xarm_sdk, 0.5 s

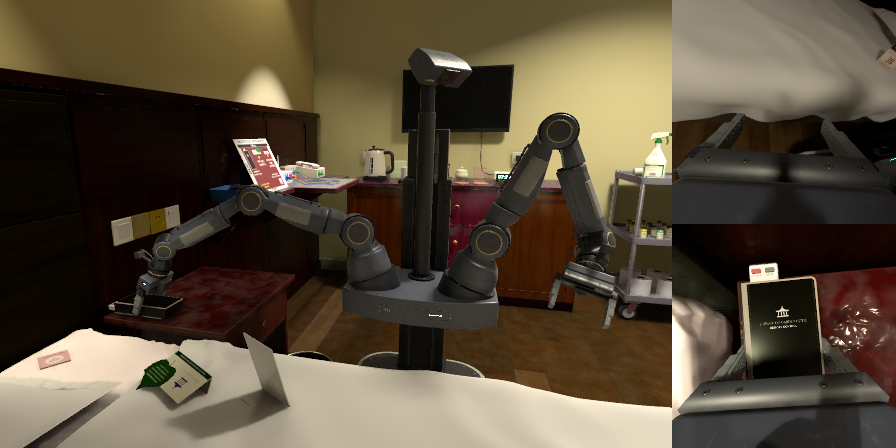R 265 -857 18, 0 -41 -91, -100 -1 0, 96. L 247 399 133, 72 -29 -63, -16 -95 26, 110. Base. Camera 1315 108 559, -94 -28 -21, -29 96 -1
right.set_servo_cartesian([264.8, -857.4, 18.1, 179.9, -24.2, -89.5])
right.set_gripper_position(740)
left.set_servo_cartesian([246.7, 399.1, 132.8, 158.0, -46.9, 6.7])
left.set_gripper_position(850)
base.move(0.0, 0.0, 0.0)

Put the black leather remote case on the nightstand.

right.set_servo_cartesian([265.4, -857.2, 10.9, 179.7, -24.1, -89.4])
right.set_gripper_position(848)
left.set_servo_cartesian([246.7, 399.2, 132.8, 158.0, -46.9, 6.8])
base.move(-0.1, 0.0, 0.0)
